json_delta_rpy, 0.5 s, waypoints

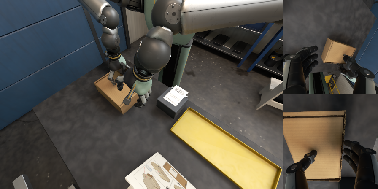R 439 -150 94, 2 -1 -100, -97 22 -2, 72, tips 0 -47 145, 23 44 147, 0 43 147, -23 43 147. L 583 24 230, 1 -39 -92, 2 -92 39, 69, tips 0 44 145, 23 -42 146, 0 -43 146, -23 -43 146. Base. Camera 803 213 632, -48 -30 -82, -47 88 -5

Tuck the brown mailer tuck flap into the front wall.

{"right": {"position": {"x": -4.6, "y": -1.7, "z": -5.7}, "rotation": {"roll": 0.3, "pitch": 1.9, "yaw": 0.0}, "grip": 0.46, "thumb": {"thumb_x": 0.0, "thumb_y": 6.2, "thumb_z": 0.8}, "index": {"index_x": 0.0, "index_y": -0.7, "index_z": 0.2}, "middle": {"middle_x": 0.0, "middle_y": 0.6, "middle_z": 0.1}, "ring": {"ring_x": 0.0, "ring_y": 0.4, "ring_z": 0.0}}, "left": {"position": {"x": 0.2, "y": -1.6, "z": 1.1}, "thumb": {"thumb_x": 0.0, "thumb_y": 0.1, "thumb_z": 0.0}, "index": {"index_x": 0.0, "index_y": -0.2, "index_z": -0.2}, "middle": {"middle_x": 0.0, "middle_y": 0.1, "middle_z": 0.0}, "ring": {"ring_x": 0.0, "ring_y": 0.3, "ring_z": 0.0}}, "base": {"forward": 0.0, "left": 0.1, "turn_left": 0.0}}
